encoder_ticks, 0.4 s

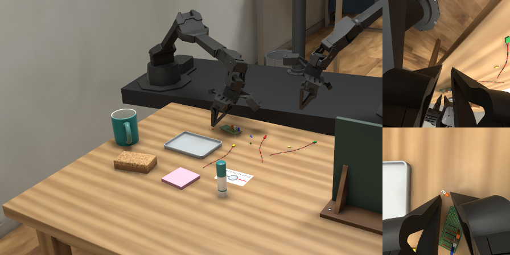R joints 56 51 48 -20 93 -40, 411 -69 23, 18 -35 -92, -98 -14 -14, 16. L joints 47 -4 124 13 38 -38, 298 177 74, 16 -37 -91, 96 25 7, 16. Camera 1861 679 791, -78 -45 -43, -47 88 -7
2689,2624,2591,1820,3108,1598,16,2579,2008,3459,2195,2477,1614,16

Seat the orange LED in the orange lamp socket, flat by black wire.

2739,2662,2567,1694,3147,1374,16,2579,2008,3459,2195,2477,1614,16
